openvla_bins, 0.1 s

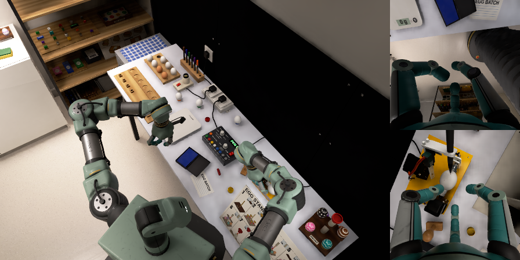R 318 249 1360, 47 66 58, -79 61 -6, 50, tips 0 -33 146, 28 16 146, -29 16 146. L -131 58 1308, 1 59 81, 83 45 -33, 10, tips 0 0 147, 16 -10 109, -16 -10 108. Base. Camera 1362, 0 -58 -81

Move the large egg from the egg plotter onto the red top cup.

128 128 128 128 128 128 90 128 128 128 128 128 128 128 128 128 128 128 128 128 128 128 18 128 128 128 128 128 128 128 128 128 128 128 128
